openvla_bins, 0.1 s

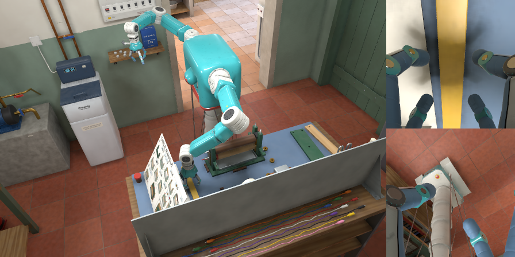R -361 -467 1945, 9 72 69, 89 -37 27, 45, tips 0 -29 123, 93 0 112, 0 29 123, -93 0 111. L -13 277 1520, 8 74 67, 46 -62 63, 62, tips 0 37 123, 37 0 123, 0 -37 123, -38 0 123. Base. Camera 1292, -8 -73 -67

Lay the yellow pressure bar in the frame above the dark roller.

128 128 128 128 128 128 91 128 128 128 128 128 128 128 128 128 128 128 128 128 129 129 128 128 128 125 128 128 128 128 128 128 128 128 128 128 128 128 128 128 128
